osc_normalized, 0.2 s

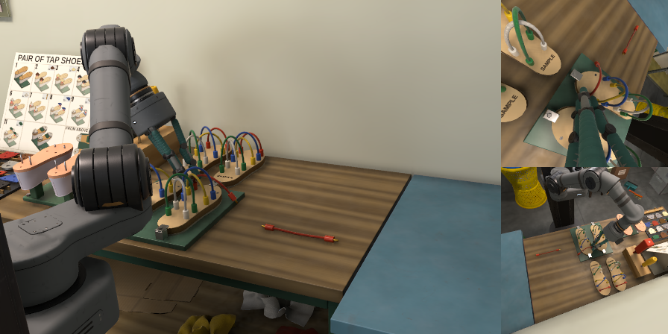R 597 64 54, -2 -52 -85, -18 -84 51, 20. Base. Camera -460 -629 598, 82 42 -39, 43 -90 -6

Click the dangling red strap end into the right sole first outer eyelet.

[0.000, -0.030, 0.116, 0.020, 0.098, 0.199, 0.56, 0.000, 0.000, 0.000]
